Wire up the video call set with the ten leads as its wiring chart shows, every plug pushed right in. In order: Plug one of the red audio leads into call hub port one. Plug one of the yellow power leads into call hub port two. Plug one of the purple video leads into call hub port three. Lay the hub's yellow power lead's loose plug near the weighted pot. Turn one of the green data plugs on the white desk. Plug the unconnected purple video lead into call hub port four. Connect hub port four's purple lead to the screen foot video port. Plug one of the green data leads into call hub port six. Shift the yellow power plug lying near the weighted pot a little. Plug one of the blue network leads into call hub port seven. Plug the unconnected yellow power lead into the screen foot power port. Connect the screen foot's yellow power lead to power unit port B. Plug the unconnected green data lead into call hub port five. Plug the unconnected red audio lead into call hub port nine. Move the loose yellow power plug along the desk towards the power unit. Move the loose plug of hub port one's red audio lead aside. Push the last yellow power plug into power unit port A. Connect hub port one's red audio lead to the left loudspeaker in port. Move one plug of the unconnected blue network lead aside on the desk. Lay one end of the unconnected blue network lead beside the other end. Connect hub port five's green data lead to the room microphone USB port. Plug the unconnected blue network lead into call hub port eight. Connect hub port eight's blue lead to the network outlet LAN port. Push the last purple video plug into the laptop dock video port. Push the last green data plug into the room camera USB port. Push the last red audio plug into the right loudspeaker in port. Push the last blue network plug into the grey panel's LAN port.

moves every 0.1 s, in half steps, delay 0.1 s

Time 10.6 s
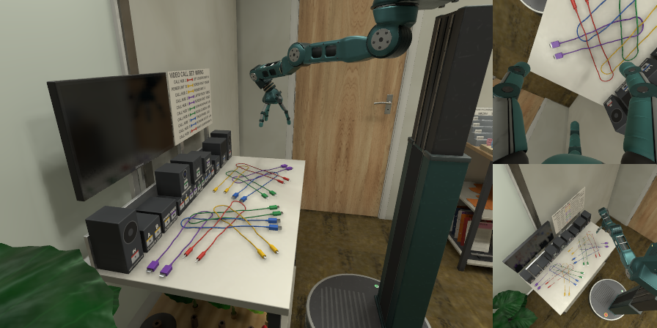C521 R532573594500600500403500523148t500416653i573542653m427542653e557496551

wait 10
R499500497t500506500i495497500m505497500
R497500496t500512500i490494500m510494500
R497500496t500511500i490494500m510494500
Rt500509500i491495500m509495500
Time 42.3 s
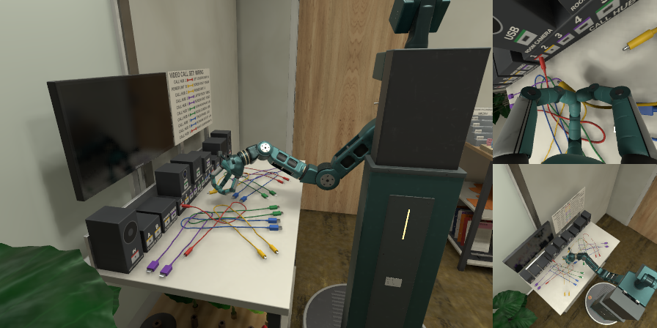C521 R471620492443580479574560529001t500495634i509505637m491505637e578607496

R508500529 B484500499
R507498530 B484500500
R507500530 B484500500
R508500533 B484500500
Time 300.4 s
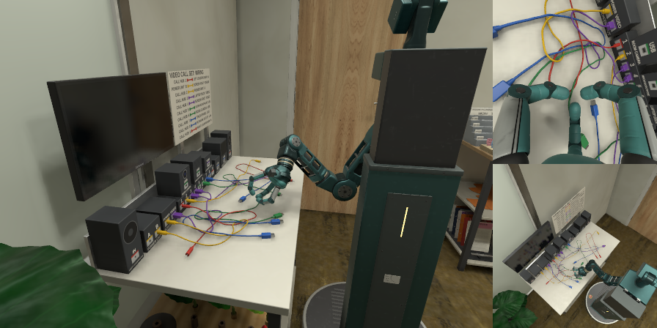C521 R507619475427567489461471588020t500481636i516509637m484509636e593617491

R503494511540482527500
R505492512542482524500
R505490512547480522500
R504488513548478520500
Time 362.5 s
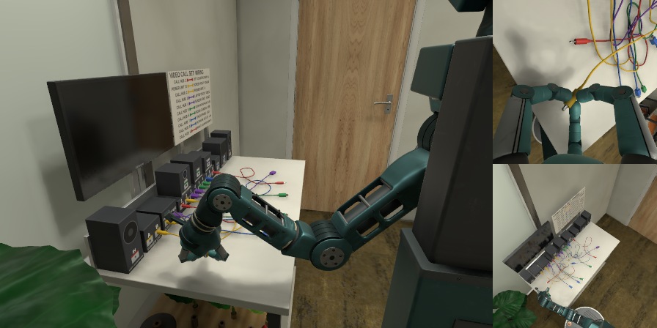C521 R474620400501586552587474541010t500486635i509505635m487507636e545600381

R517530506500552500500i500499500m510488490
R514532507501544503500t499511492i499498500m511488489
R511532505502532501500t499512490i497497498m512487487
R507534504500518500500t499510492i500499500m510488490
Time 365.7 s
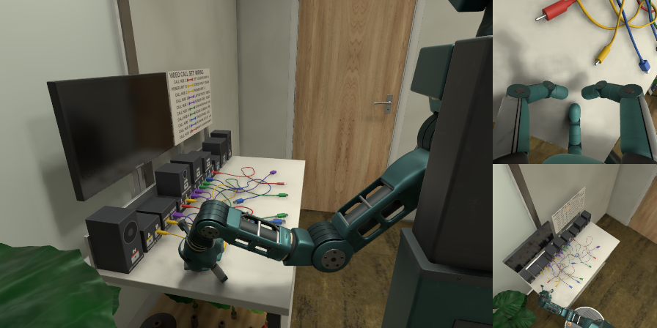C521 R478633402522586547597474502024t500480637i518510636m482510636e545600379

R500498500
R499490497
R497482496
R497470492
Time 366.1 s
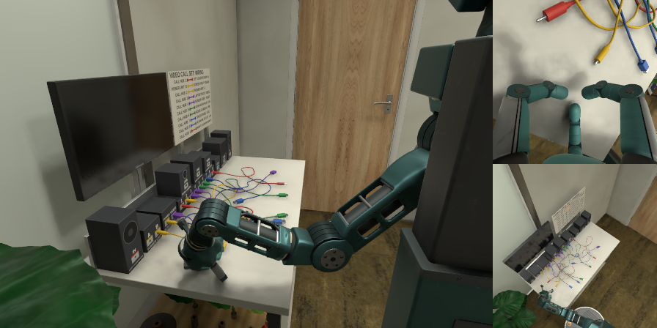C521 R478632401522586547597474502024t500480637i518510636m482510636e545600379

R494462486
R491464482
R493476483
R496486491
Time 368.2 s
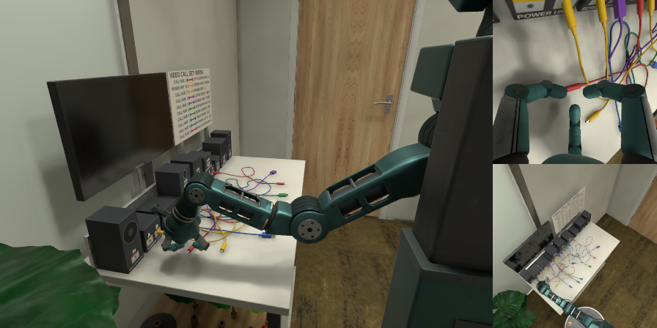C521 R457626420499586552586474544028t500478637i520511637m480511636e536590391

R501518516
R501528521
R501532521
R501526512
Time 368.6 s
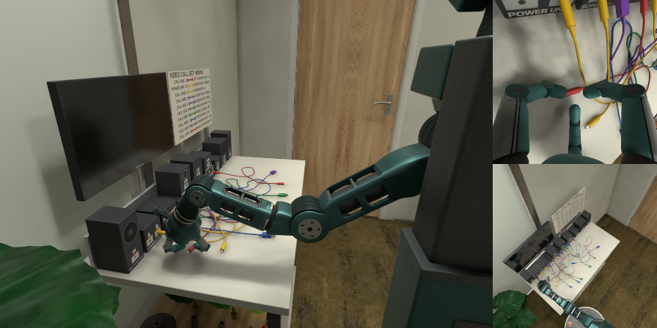C521 R458630422499586552586474544028t500478637i520511637m480511636e537590392

R500516504t500504500i497499500m502499500
R500508500t500506500i496497500m504498500
R501504498
R500504500t500504500i495497500m504498500
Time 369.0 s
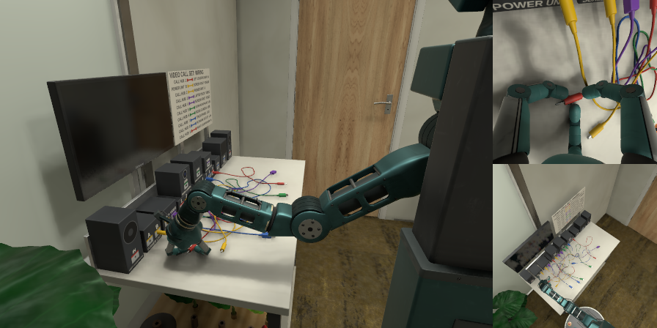C521 R458634424499586552586474544024t500481637i518510637m482510636e538591393

Rt500504500i496497500m504498501
Rt500504500i495497500
Rt500504500i495497500
Rt500499500i495497500m499500500
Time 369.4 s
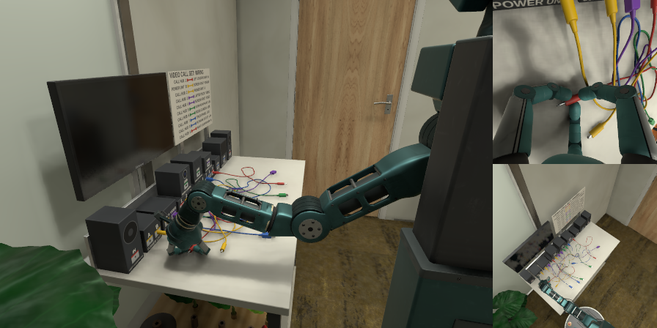C521 R458634424500586551586474544013t500486637i512507637m485508637e538591393

Rt500500499i499499499m502499499
Rt500503497i496498496m506496496
hold
hold
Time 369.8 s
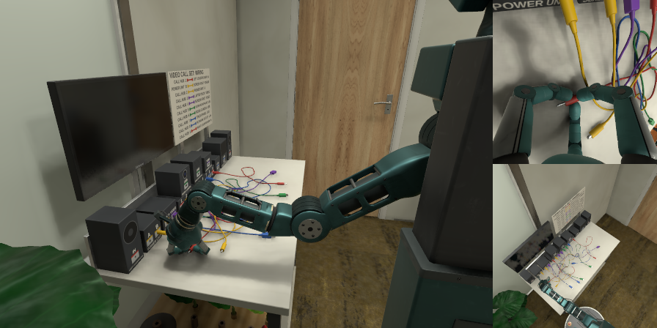C521 R458634424499586551586474544011t500487636i510506636m485509637e537591393

Rt500503498m506496496
R500502500t500504498m507496496
R500496500t500504497i498499500m508495495
R500484500t500505496m508495494
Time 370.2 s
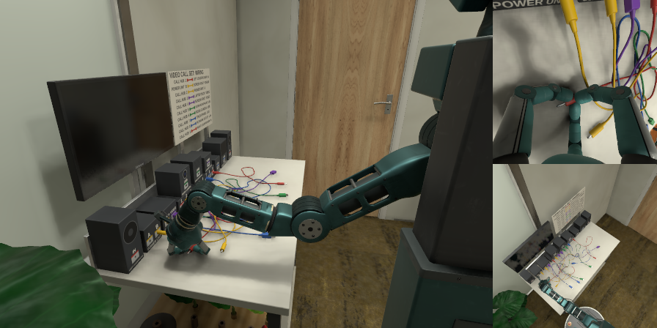C521 R458634424500586551586474544008t500488636i507504633m486508637e538591393

R500466496t500506496i498499499m509494493
R501456489499502502500i497498499
R506462467500508500500t500507496m510493492
R509474442500512500500t500507495m511493491
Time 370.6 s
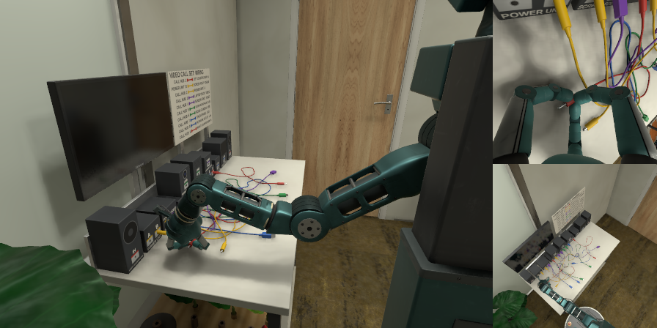C521 R458628423499586551586475544007t500488636i506503633m486508637e537590393

R513490417500516500500m512492490
R515506404501518498500t500508494i497498499m512492490
R515516413501516498500t500509493i497498498m513491489
R511522434500512500500m513491488
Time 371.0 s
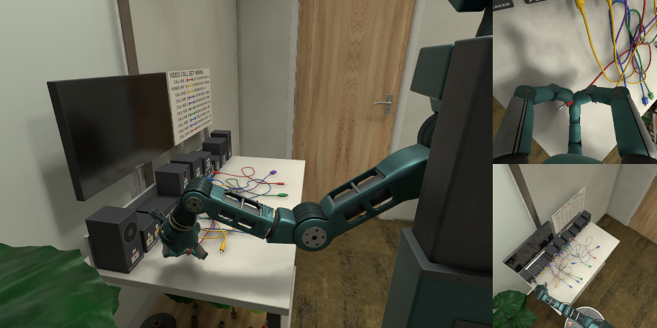C521 R461625407505586551591474534006t500488636i505503633m486508637e537591383

R507528461500508500500i497498499m513491489
R503530481m513490489
R501524494i498499500m513490488
R501516498m513490488
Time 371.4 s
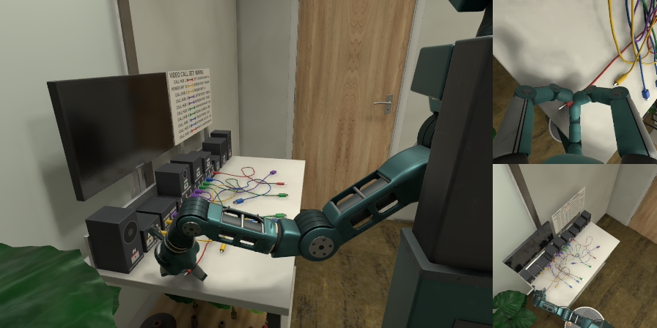C521 R462631397509586551592474528006t500488636i505503633m486508637e538592378

R500508500m513490488
Ri498499501m513490488
Ri499499501m513489488
Rt500509492m513489487
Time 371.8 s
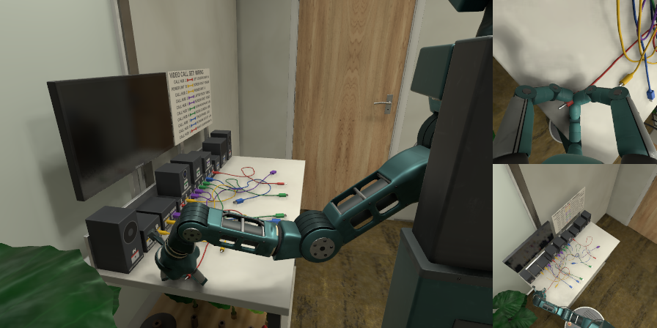C521 R462633397509586551592474528006t500488636i505503633m486508637e538592378

Rm513489487
Rt500507494m510491491
Rt500502498i500500501m504497497
Rt500499500i501500500m499500500
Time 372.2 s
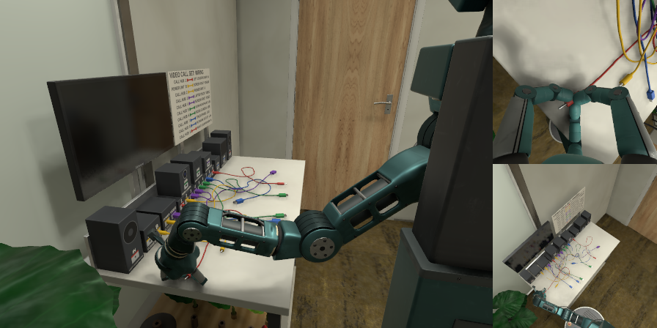C521 R462633397509586551592474528006t500488636i505503633m486508637e538592378

Rt500498500i501501500m499501500
Rt500498500i502501500m498501500
Rt500497500i503502500m497502500
Rt500493500i510506502m494504499
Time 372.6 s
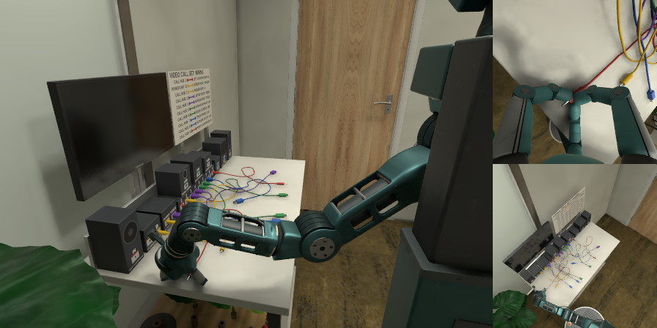C521 R462633397509586551592474528009t500486636i506503633m485509637e538592378

Rt500492500i512507503
Rm498501499
Ri505503502
hold
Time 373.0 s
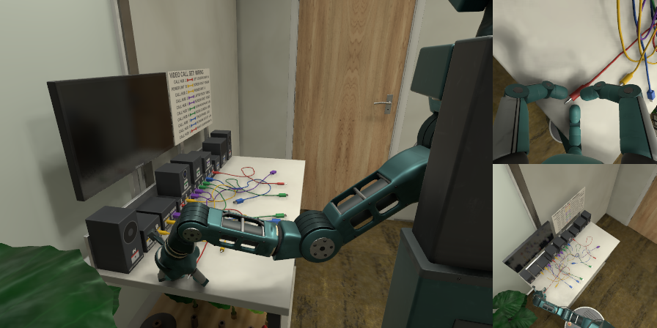C521 R462633397509586551592474528027t500478636i517510635m480512636e538592378

Ri501501501
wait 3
R501492498
R502480496
R498468490
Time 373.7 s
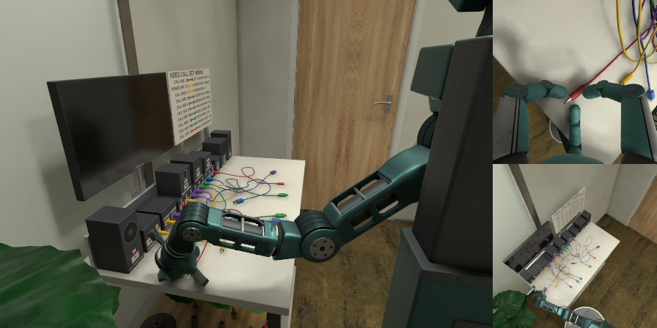C521 R462633397509586551592474528028t500477636i519511636m480511636e538592378

R497462485
R497466483
R497474483
R498486490
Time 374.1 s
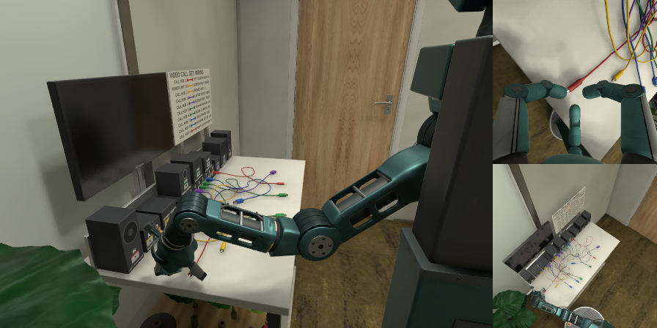C521 R462625394508586551592474528028t500477636i519511636m480511636e536590376

hold
hold
R508496511
R518490523500496500500t500501500m501499500
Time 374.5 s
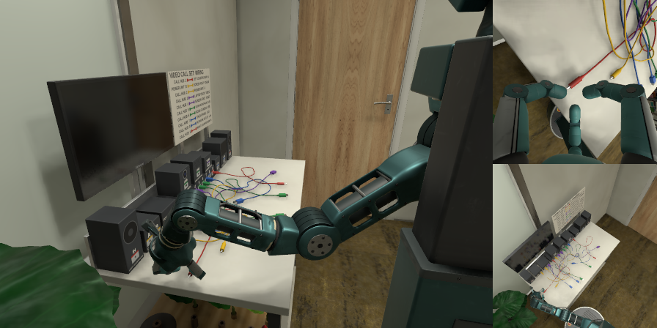C521 R461624392509586551592474528028t500477636i519511636m480511636e536589375

R534486544500490500500
R545486561500488500500
R551494571500488500500
R552506574500486500500
